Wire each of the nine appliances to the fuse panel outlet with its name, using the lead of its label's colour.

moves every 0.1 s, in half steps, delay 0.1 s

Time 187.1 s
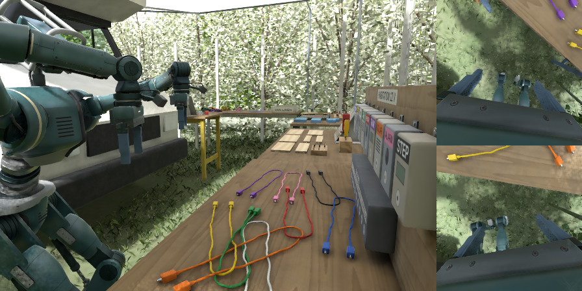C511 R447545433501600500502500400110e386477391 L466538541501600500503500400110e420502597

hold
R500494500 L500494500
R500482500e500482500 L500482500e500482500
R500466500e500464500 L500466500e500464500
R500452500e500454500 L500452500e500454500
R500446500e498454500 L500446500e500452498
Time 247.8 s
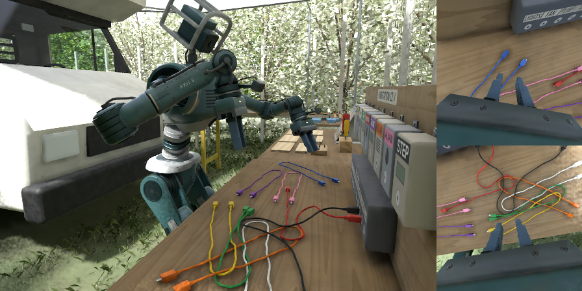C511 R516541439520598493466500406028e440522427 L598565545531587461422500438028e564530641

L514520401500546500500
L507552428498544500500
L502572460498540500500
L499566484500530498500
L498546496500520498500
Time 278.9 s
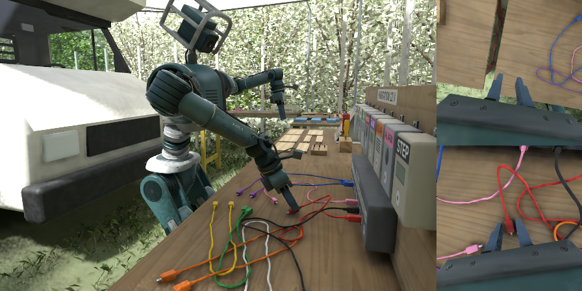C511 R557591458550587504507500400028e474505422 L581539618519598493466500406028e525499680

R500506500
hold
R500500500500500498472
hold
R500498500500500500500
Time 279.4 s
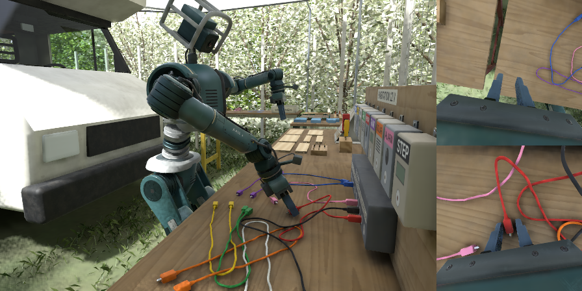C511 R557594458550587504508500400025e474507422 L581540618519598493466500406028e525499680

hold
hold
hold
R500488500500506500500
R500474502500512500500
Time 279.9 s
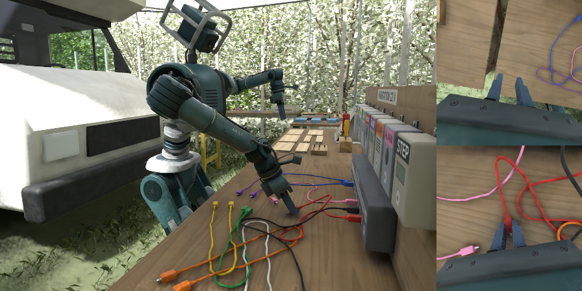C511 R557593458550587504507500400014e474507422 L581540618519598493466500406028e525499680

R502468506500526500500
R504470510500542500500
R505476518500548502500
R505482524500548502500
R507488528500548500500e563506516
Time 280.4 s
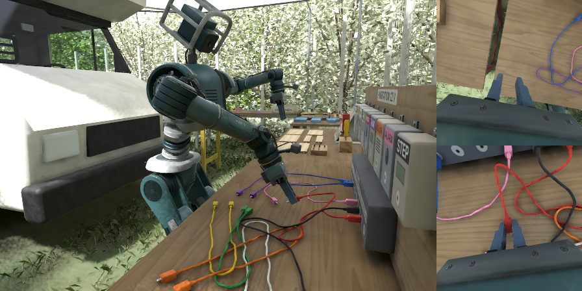C511 R557586461548587487474500403014e477507423 L581540618519598493466500406028e525499680

R507492528500550500500
R505494530500550500500
R505496532500550502500
R503498532500548502500
R503500532500548500500
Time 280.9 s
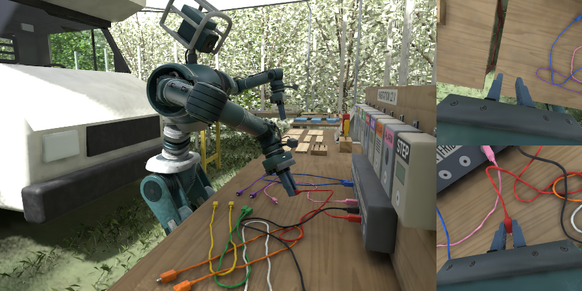C511 R559583469537587467434500425014e495511429 L581540618519598493466500406028e525499680

R503502532500550500500e564514540
R505502532500550500500
R505502532500548500500
R503506534500548500500
R501508532500548500500
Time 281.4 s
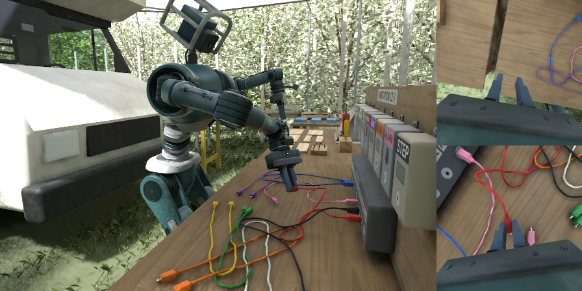C511 R560584478519587454407500463014e511516440 L581540618519598493466500406028e525499680

R501510532500550500500
R501514532500548500500e534524545
R501520530500548500500e530522543
R501524522500544500500
R501526514502538500500
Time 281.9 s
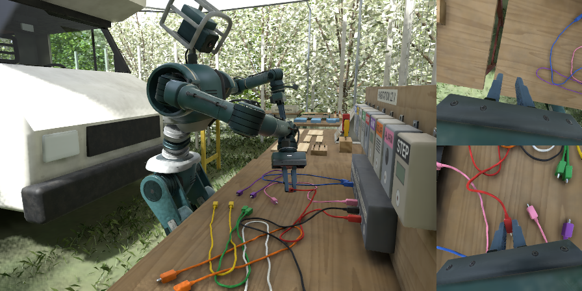C511 R560588486496586450400500508014e521523452 L581540618519598493466500406028e525499680

R498526508502524500500
R498526502500512500522
R500516500
hold
R500500500
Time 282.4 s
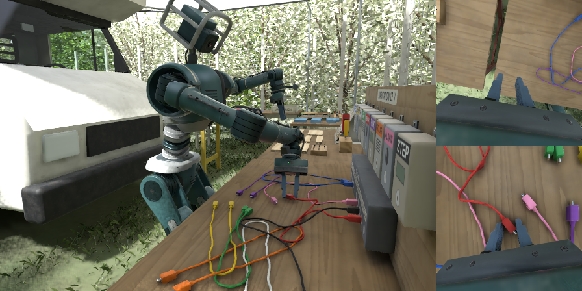C511 R560594488488587451403500524033e522528456 L581540618519598493466500406028e525499680

R500498500
R500486500
R500470500
R500456500
R500450500
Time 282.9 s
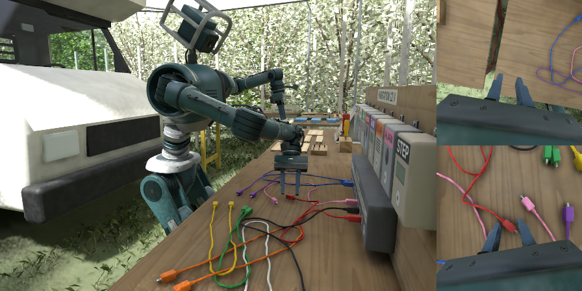C511 R560589488488587451403500524036e522527456 L581540618519598493466500406028e525499680

R500468500
R500488500
hold
hold
R486484503500504500492e502476492
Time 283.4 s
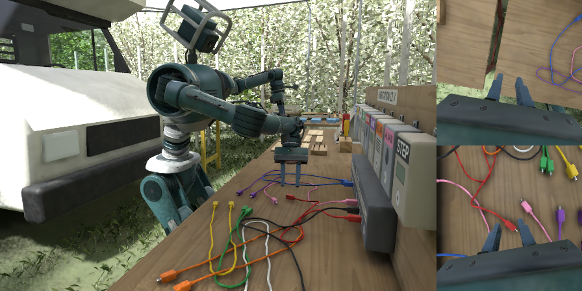C511 R560583488488587451403500524036e523524454 L581540618519598493466500406028e525499680

R470466499500508500500e501456484
R449456478500512500500e484440461
R434460451500516500500e468428445
R433472429500520502500e449428434
R439486416500520502500e435452434
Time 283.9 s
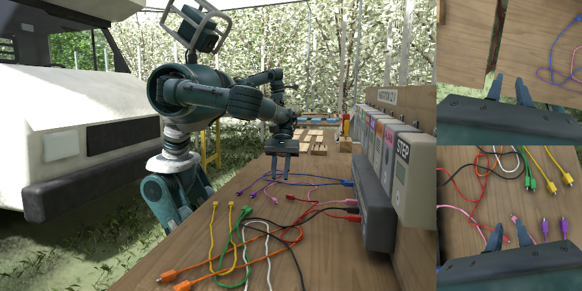C511 R548575481484587453406501533028e519512447 L581540618519598493466500406028e525499680

R444496410500518502500e423480437
R446500408500518500500e416488439
R446500408500518500500
R446500410500518502500
R446498410500518500500
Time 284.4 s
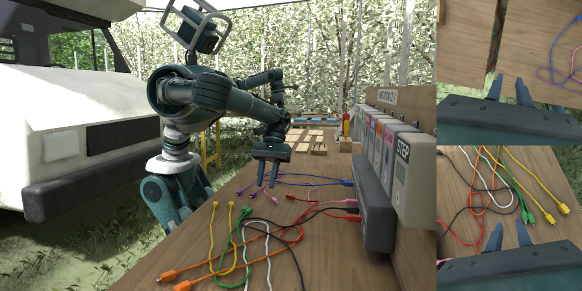C511 R534573456476587457413500549028e498505430 L581540618519598493466500406028e525500680

R446500408500518500500
R448500410498516500500e413492477
R448500410498516500500e417490483
R448500410500518500500
R448500408500518500500
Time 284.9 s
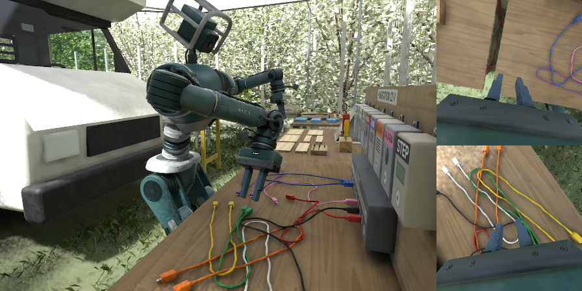C511 R519573431469587461422500563028e473503422 L581540618519598493466500406028e525499680

R448500408498518500500
R448500410498518502500
R446500410500518502500
R448500410500516500500
R448500410498516500500
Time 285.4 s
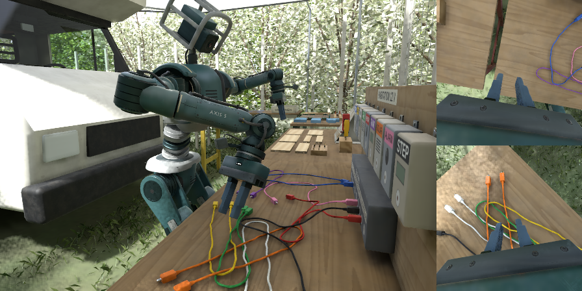C511 R505574406462587468435499576028e455504421 L581540618519598493466500406028e525499680

R448500410498518500500
R448500410500518500500
R451504412500516500500
R453514418498516500500
R459524430498514500500
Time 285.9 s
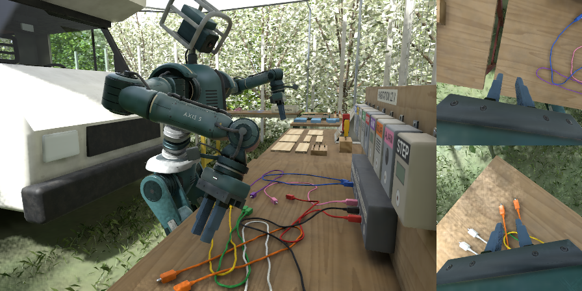C511 R491574381457587474448499585028e448504422 L581540618519598493466500406028e525499680

R476532455500510500500
R489532480500508500500
R498520496
hold
hold
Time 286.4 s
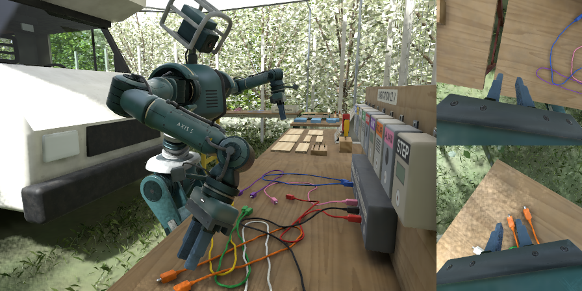C511 R486581373455586478454499589028e451505422 L581540618519598493466500406028e525499680

hold
hold
R492536500500494498500
R484570501500488498500
R486570501500490500500
R494552500
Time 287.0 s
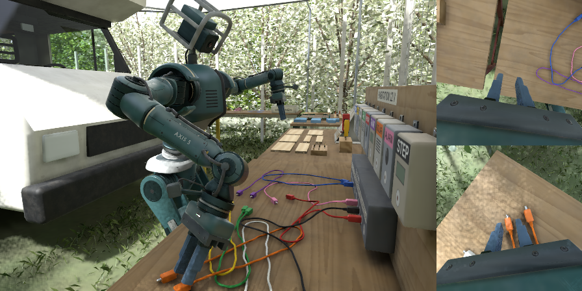C511 R484590373457587475450500586028e451507422 L581540618519598493466500406028e525499680

R500528500500498500500e514500497
hold
R500510500500500500472
hold
hold
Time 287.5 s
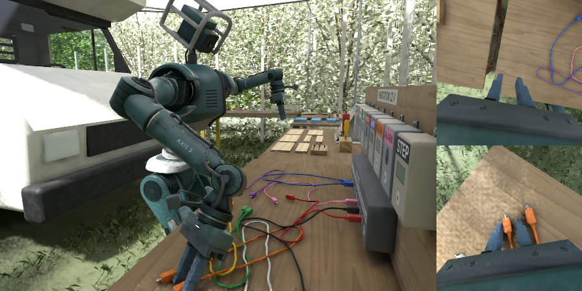C511 R483594373456586474449500586019e453507422 L581540618519598493466500406028e525499680

hold
hold
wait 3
R502492498500494498500
R508472500500488498500
R524454509500474500500
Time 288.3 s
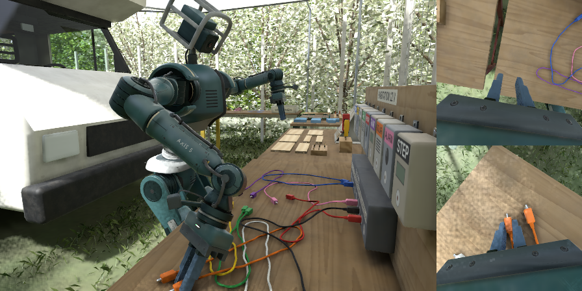C511 R484593373457586473447500585014e452507422 L581540618519598493466500406028e525499680

R543450520498458502500
R555458526498450502500
R561468528498450502500
R565474529498450502500
R567478531498450502500
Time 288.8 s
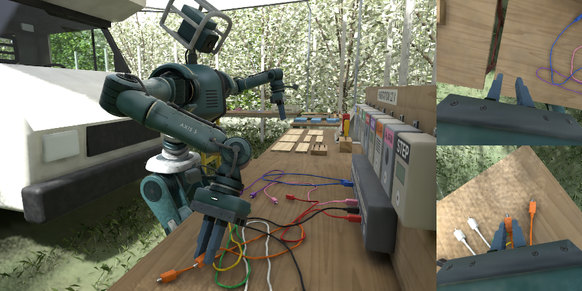C511 R497582379471586457417500556014e447505423 L581539618519598493466500406028e525499680

R567482533498450500500
R567482535498450500500
R567482535496450500500
R567482535496450500500
R567482535498450500500
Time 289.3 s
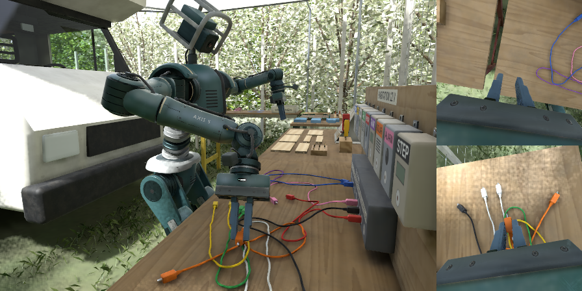C511 R515576389493584446401500512014e448505422 L581540618519598493466500406028e525499680

R569482535498450498500
R570484537498450498500
R570482537498450498500
R568482537498450498500e514494495
R566482537498450498500e516492495
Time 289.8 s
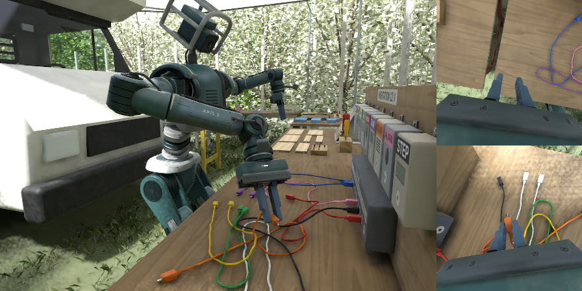C511 R532572398517583447405500469014e451505422 L581540618519598493466500406028e525499680

R570484539498448498500e520494495
R570488539498450498500
R571494535498450498500
R571504529498450498500
R571518521498450496500
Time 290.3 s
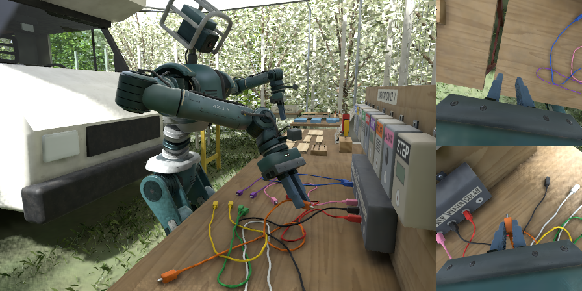C511 R551569408541582460430500429014e457503421 L581540618519598493466500406028e525499680

R567530513498452496500
R558544504500458498500
R550548496500470498500
R536542491500484498500e542506502
R522534491500494500500
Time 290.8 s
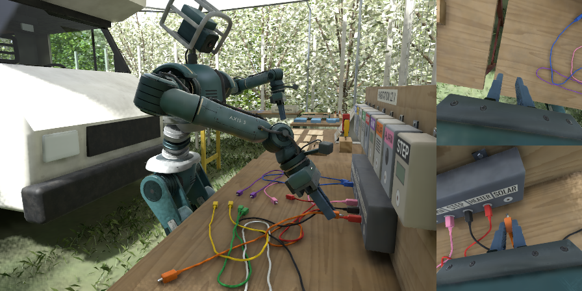C511 R568578411556580479464500407014e468505421 L581540618519598493466500406028e525499680

R510516494
hold
hold
hold
hold
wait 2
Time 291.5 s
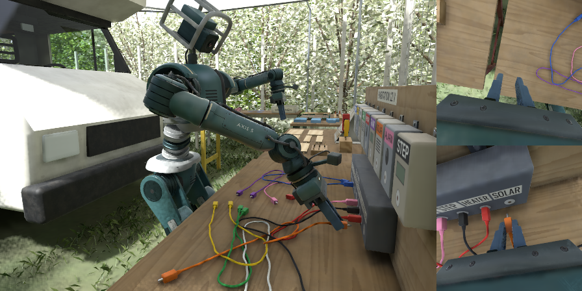C511 R571582410556580480466500406014e472506422 L581540618519598493466500406028e525499680

R504498494
R510496488
R511494486498500498500
R511494486
R513498485
R516502489
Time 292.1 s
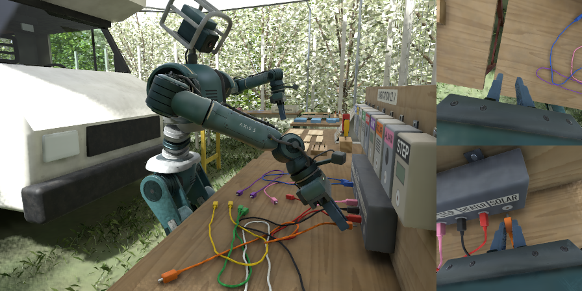C511 R573581407557580479466500406014e474506422 L581540618519598493466500406028e525499680

R516504493500502500500
R516504493
R514506495
R516502493
hold
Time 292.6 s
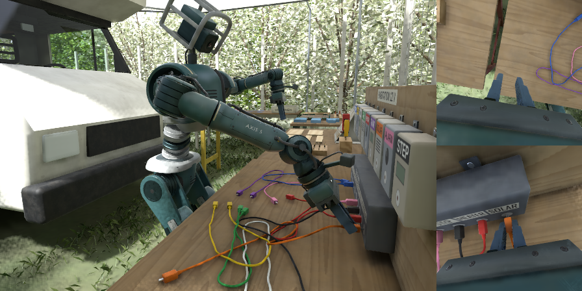C511 R577582405556580479465500406014e478507423 L580539618519598493466500406028e525499680

hold
R506500496
hold
R508500496
R514502493498500492500
R518504493496500488500
R518504493496500488500
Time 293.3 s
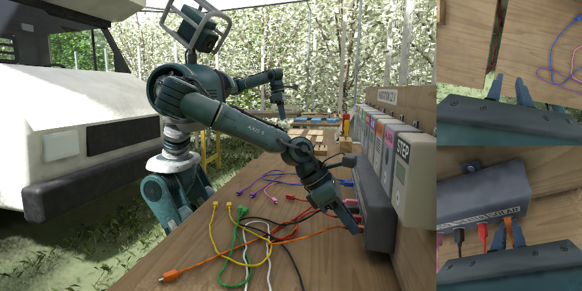C511 R578582405558578479466500406014e479507423 L580539618519598493466500406028e525499680

R520504493498500490500
R520504493498502496500
R520502491500502502500
R520502491502500508500
R520502491504500508500
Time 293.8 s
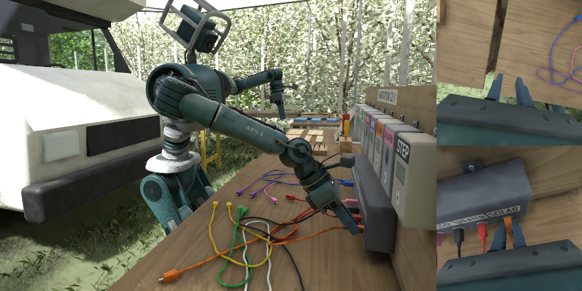C511 R578582405558579479466500406014e478508423 L580539618520598493466500406028e525499680

R520502493502502504500
hold
hold
R508502498e504496500
R498500500e494490498
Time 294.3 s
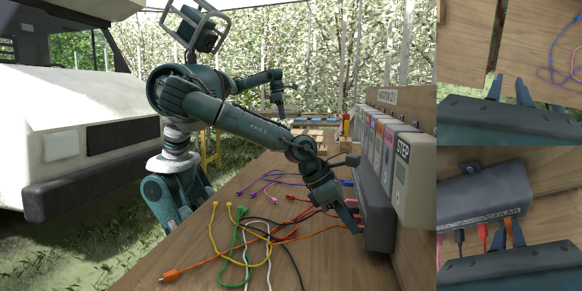C511 R578582405555581480466500406014e480507423 L580539618520598493466500406028e525499680

R496500502e494496498
hold
hold
hold
R498500502500498500514
R500500500
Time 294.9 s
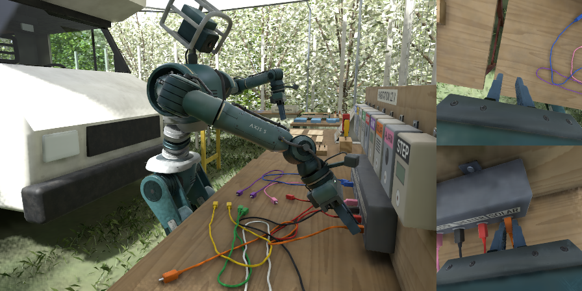C511 R578582405556581479465500406015e480506423 L581540618519598493466500406028e525499680

hold
hold
hold
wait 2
R484484507
R464466513500504500500
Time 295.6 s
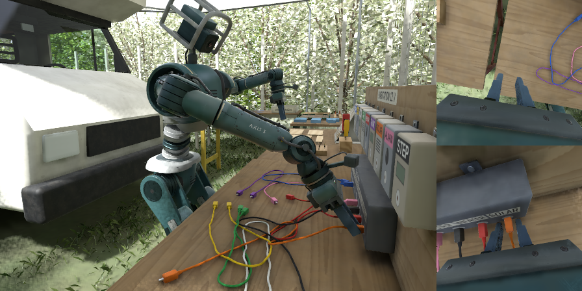C511 R578582405556581480466500406028e480506423 L581540618519598493466500406028e525499680

R447444516500518502500
R435432515502532502500
R426438489502542504500
R422454459502550504500
R425480431504552504500
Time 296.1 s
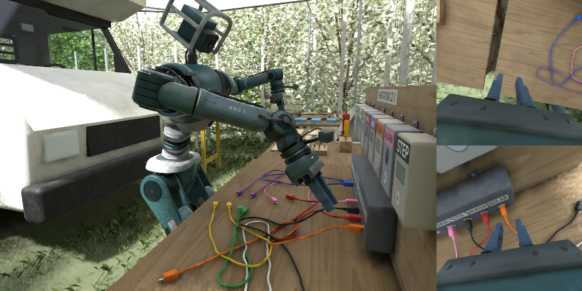C511 R563568407549581469447500415028e464502421 L581540618519598493466500406028e525499680

R429502413504554504500
R432514405504552504500
R434516404504552504500
R434518404504552502500e502498498
R434518406504552502500e510498498
